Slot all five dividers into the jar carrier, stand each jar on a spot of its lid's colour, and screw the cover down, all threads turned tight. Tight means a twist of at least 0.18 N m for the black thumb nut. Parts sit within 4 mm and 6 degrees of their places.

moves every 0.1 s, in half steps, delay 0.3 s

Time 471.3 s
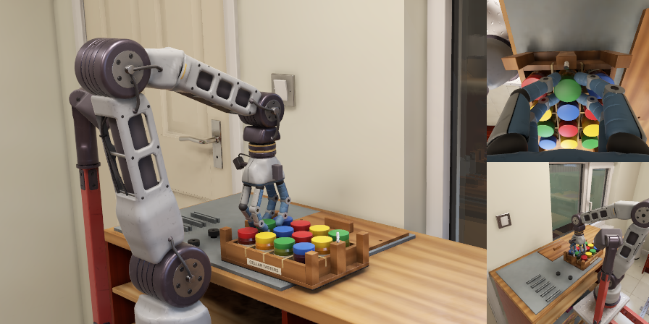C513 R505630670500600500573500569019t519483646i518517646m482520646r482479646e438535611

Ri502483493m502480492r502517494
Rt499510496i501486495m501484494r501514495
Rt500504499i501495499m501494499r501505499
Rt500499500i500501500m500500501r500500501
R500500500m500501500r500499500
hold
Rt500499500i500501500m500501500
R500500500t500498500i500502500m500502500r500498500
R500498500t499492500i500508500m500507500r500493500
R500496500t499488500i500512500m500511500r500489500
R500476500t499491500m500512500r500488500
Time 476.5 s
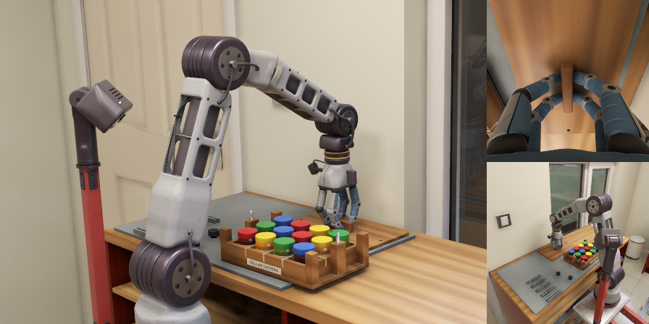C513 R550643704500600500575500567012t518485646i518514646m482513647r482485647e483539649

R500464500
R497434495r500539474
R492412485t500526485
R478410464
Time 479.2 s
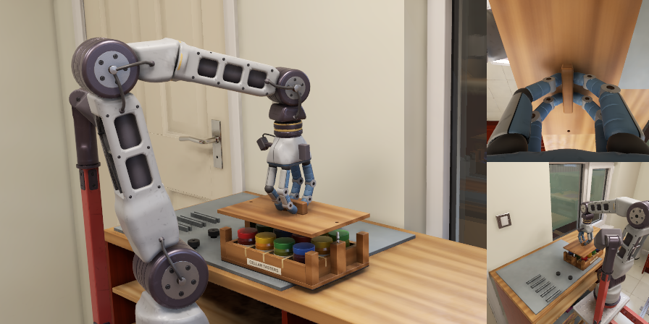C513 R519616654500600500573500568009t518487645i518513646m482512646r482487646e434535616

R501508498
R501508498
R500510500
R499510502
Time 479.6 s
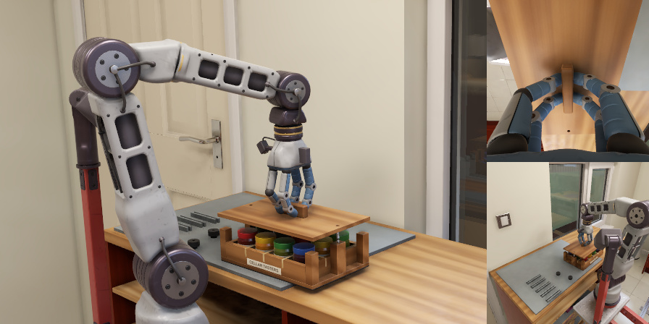C513 R519618654500600500572500569009t518487645i518513646m482512646r482487646e434535616

R500510500
R500510500
R500510500m500462475
R500508500
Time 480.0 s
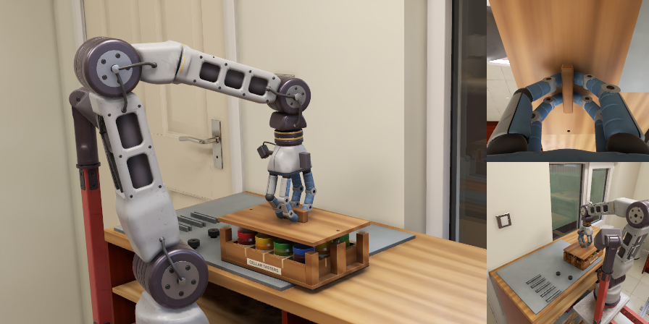C513 R519620654500600500572500569009t518487645i518513646m482512646r482487646e435535617

R500508500
R500510500
R500508500
R500504500
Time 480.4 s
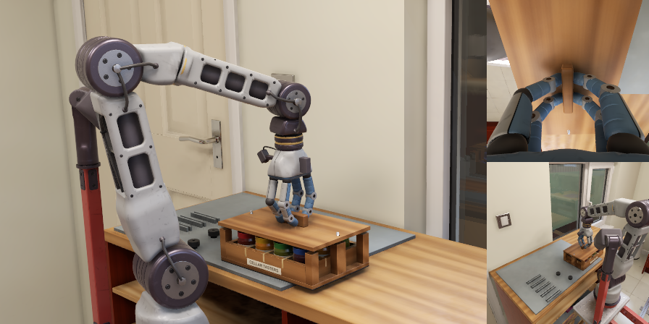C513 R519623654500600500572500569009t518487645i518513646m482512646r482487646e435535617

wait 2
R500502500t500515493i500476488m500477489r500524488
Rt500501499i500497499m500497499r500503499
R500500500t500499500i500501500m500501500r500499500
hold
R500500500t500500499
R497494501500498500500t500499500i500500499m500500499r500500499
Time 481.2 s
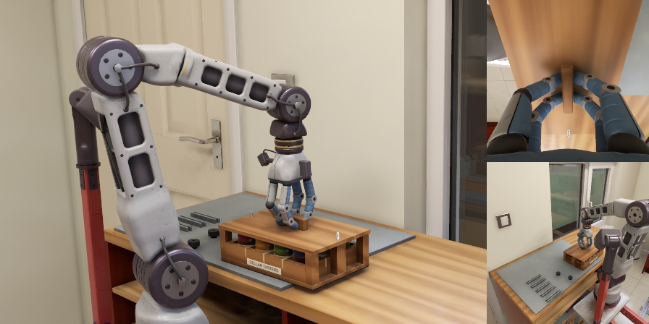C513 R519624654500600500572500569012t518486646i518514646m482513646r482486646e436535617

R487476508500488500500t500496500i500504500m500504500r500496500
R470462520500472500500t500491501i500510500m500510500r500491500
R443468538500446500500t500488501i500514500m500513500r500488500
R420484554499422502500t500488500i500517499m500513500r500488500
R406500562499412502500t500488500i500512500m500512500r500488500
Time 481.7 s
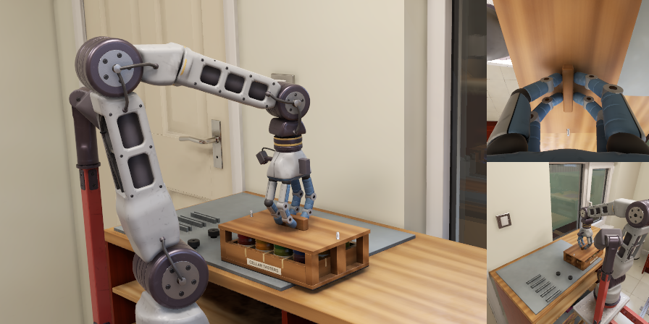C513 R519623655500600500571500570015t518484646i518516646m482515646r482484646e435535616

R406510564500410500500i500506500
R406516562502410501500t500496500
R406520562501410503500
R408528563499410502500
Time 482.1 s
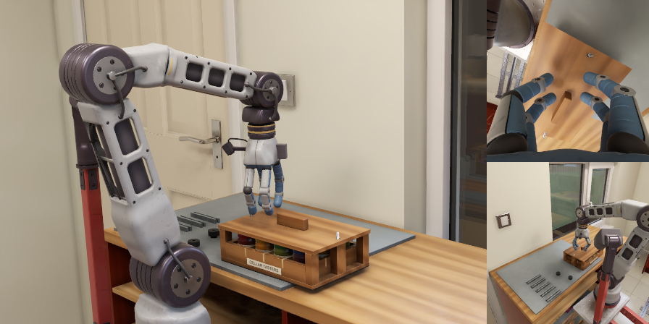C513 R506618664500600500534500594045t518471646i518532646m482529646r482472646e432537605

R411534562499414502500
R419544556501422503500
R430552547501434503500
R452556533501452503500
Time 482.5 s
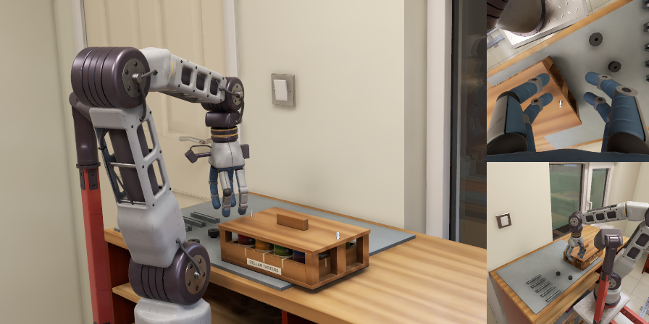C513 R486621677501600499469501595054t518465646i518535646m482534646r482466646e441538597

R470552520501472503500
R486540510501486503500
R494526504
R499512502
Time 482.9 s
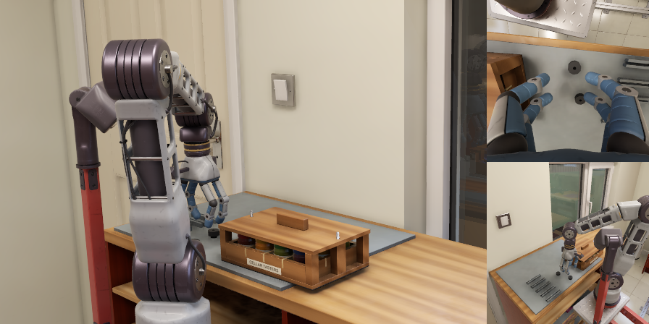C513 R469632689501600499423501564054t518465646i518535646m482535646r482465646e451535602

hold
R500500500
hold
hold
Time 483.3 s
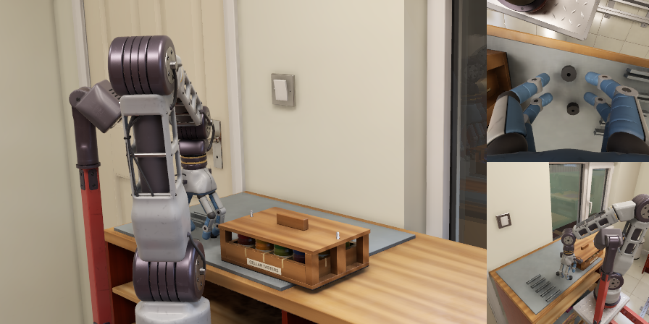C513 R467638690500600500419500559054t518465646i518535646m482535646r482465646e453534606

R499510502t500501500i500499500m500499500r500501500
R497520503t500505500i500495500m500495500r500505500
R497526501t500508500i500492500m500492500r500508500
R500522500t500510500i500489500m500489500r500511500
R500516500t500511500i500488500m500488500r500512500
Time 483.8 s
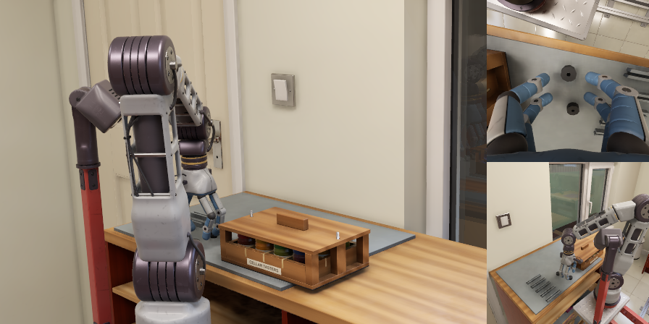C513 R467639690500600500419500559054t518465646i518535646m482535646r482466646e453534606

R500508500t500511500i500489500m500488500r500511500
Rt500501500i500498500m500498500r500502500
Rt500505498i500491497m500492497r500508497
Rt500510496i500484494m500486494r500514494
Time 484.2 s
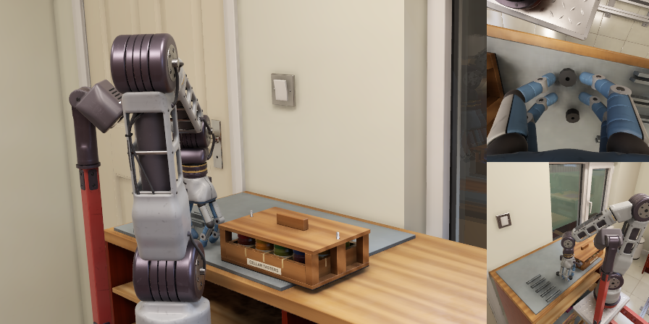C513 R466644691500600500419500559032t518476646i518524646m482524646r482476646e453534609

Rt500515495i500480493m500481493r500519493
Rm500487495r500513495
Rr500507498
Ri500481493m500494498
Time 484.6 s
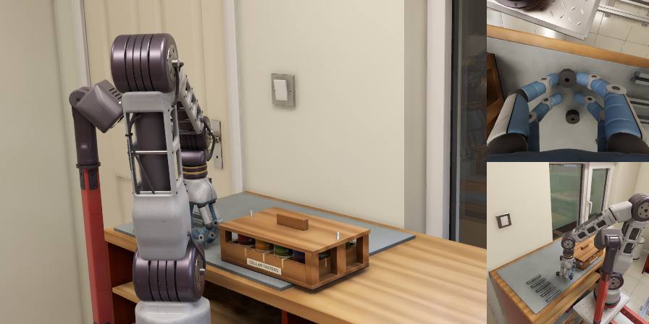C513 R466644691500600500419500559022t518480646i518518646m482513644r482487644e453534609

hold
R500498500
R500484500
R500466500500498500500
R504440499500492500500
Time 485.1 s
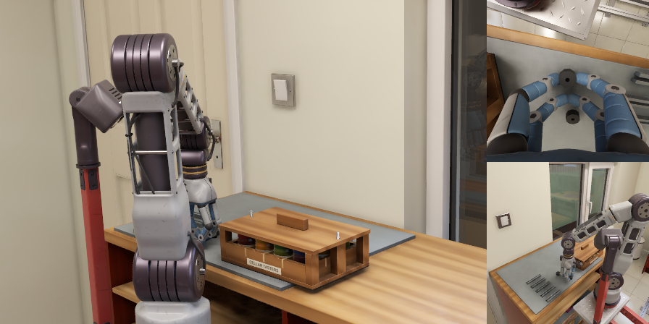C513 R466644691500600500419500559021t518482646i518518646m482506642r482494642e453534609

R513420498500480500500
R530414493500456500500
R545424489500434500500
R553440486498424499500
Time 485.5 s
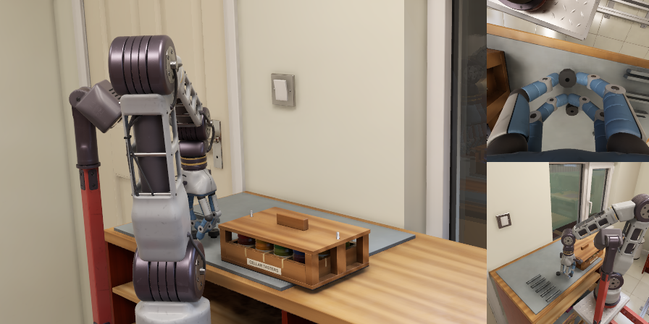C513 R467637690500600500418500557021t518482646i518518646m482506642r482494642e452535605

R555452486499420497500
R555460486499420497500
R553466486498422499500
R548476488498428499500
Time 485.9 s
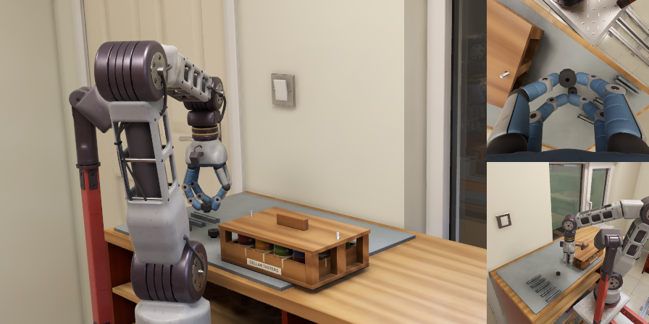C513 R475621688499600500402499518021t518482646i518518646m482506642r482494642e448536600

R543486491501436498500
R534500492501448498500
R525514493499462497500
R514520496498478499500
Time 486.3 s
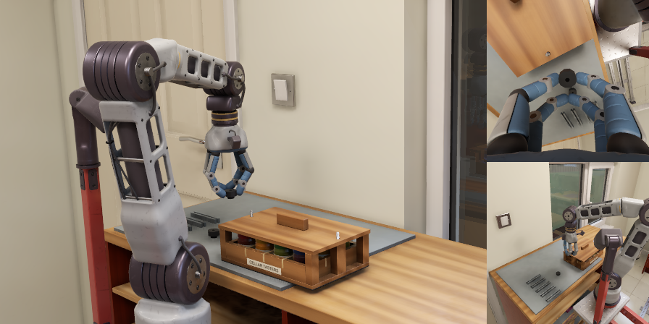C513 R486613685499600500407499462021t518482646i518518646m482506642r482494642e443536602

R507516498500490500500
R502508501
hold
hold
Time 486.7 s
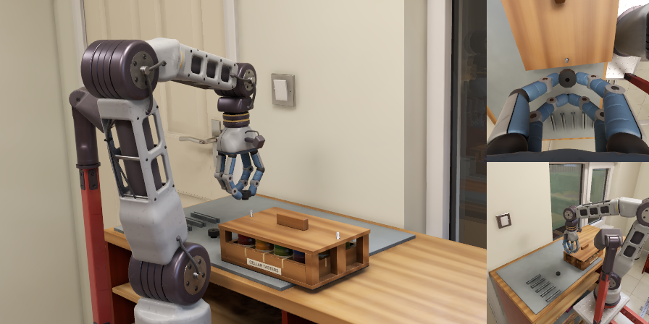C513 R492615684500600500422500437021t518482646i518518646m482506642r482494642e443535605

hold
hold
R507508490
R514514482
R514518483
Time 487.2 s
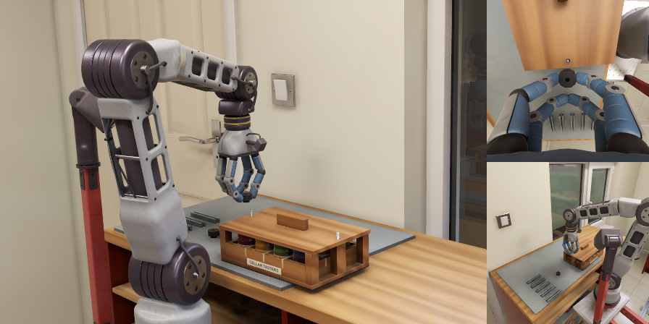C513 R492616684500600500423500436021t518482646i518518646m482506642r482494642e443535605

R507516492
R503510497
hold
hold
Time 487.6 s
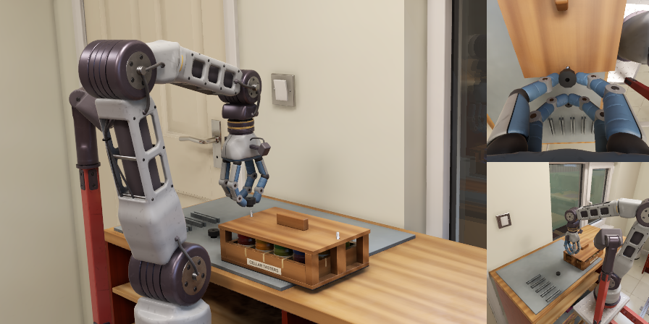C513 R495619681500600500423500436021t518482646i518518646m482506642r482494642e441536605

hold
R500502500
R500506500
R500510500
R500512500
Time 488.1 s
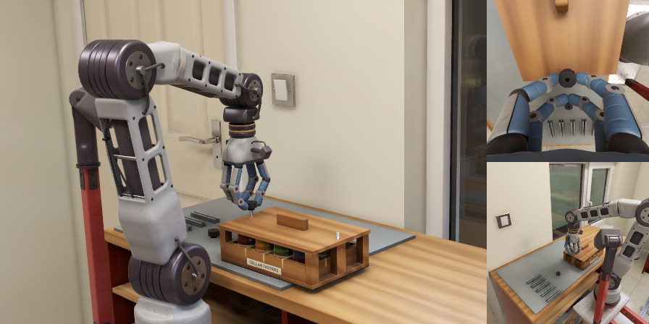C513 R495620681500600500423500436021t518482646i518518646m482506642r482494642e441535605

R500512500
R500510500
R500508500
hold
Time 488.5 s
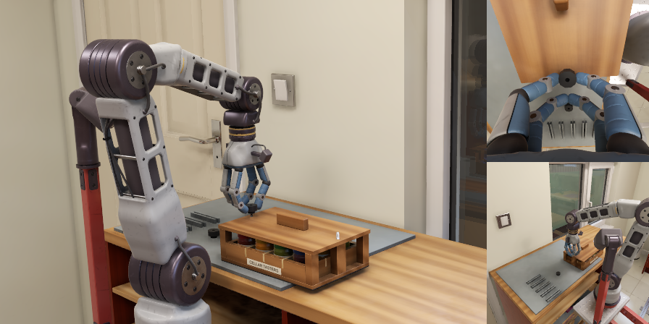C513 R495622681500600500423500436021t518482646i518518646m482506642r482494642e442535606

hold
R501504503500520500500t500514495i500479492m500492497r500508497
R504504506500544500500i500478491m500491496r500509496
R510504507500574500500t500515494
R515502505502600501500m500491495
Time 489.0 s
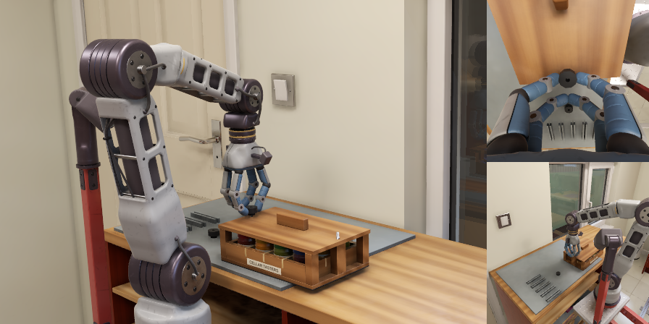C513 R495623681500600500423500436021t518482646i518518646m482506642r482494642e442535606

R518502504502612501500
R519504500502614501500
R518504495500614500500
R517502493500616500500
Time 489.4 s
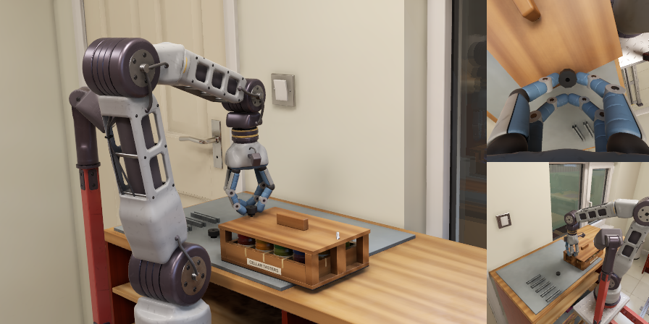C513 R497623682500600500402500481020t518482646i518518646m482506642r482494642e443535608

R514502490500616500500
R511504487502616501500
R507504483502616501500
R504502482500616500500
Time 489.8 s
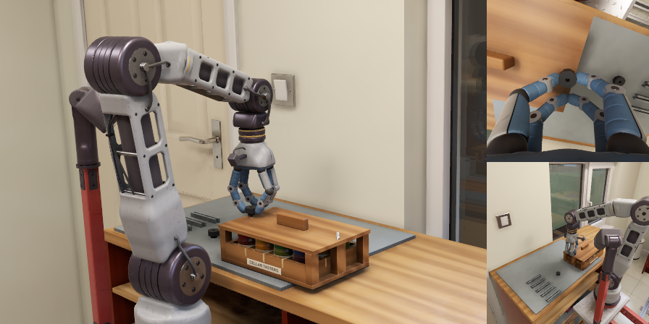C513 R501623681500600500420500560020t518482646i518518646m482506642r482494642e443534610

R502502482500614500500
R497504482500614500500
R493504483500616500500
R488502484500616500500
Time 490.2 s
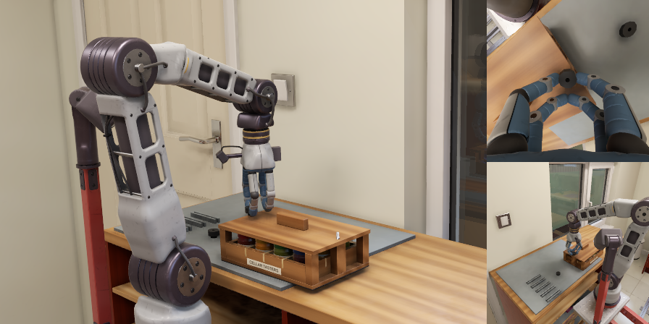C513 R502623678500600500492500600020t518482646i518518646m482506642r482494642e441535610

R485504487500616500500
R484504491500616500500
R483502494500614500500
R482504498500614500500
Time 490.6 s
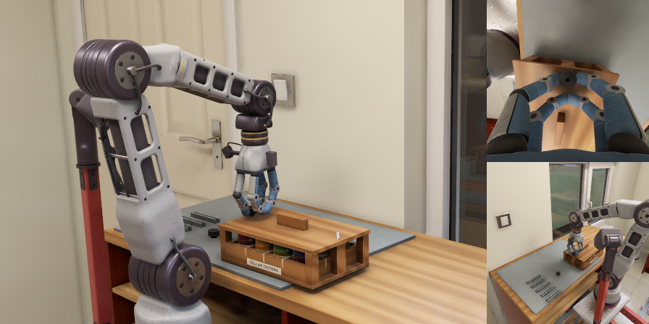C513 R502623674500600500561500580020t518482646i518518646m482506642r482494642e438536607

R480504502500616500500
R482502505500616500500
R482502509500614500500
R486504512499614502500
